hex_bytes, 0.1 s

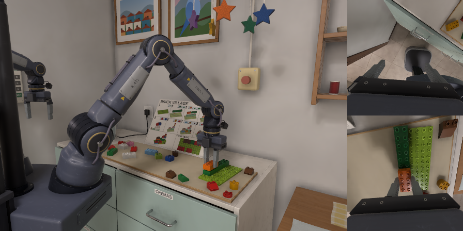R 152 343 862, 0 100 0, 75 0 -66, 30. L -646 188 1061, 0 100 0, 98 0 -21, 110. Base. Camera 400, 0 17 99, 100 0 0

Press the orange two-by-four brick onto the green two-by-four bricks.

7F77FC852800800800FEF7FB7F3801800800800000800800800
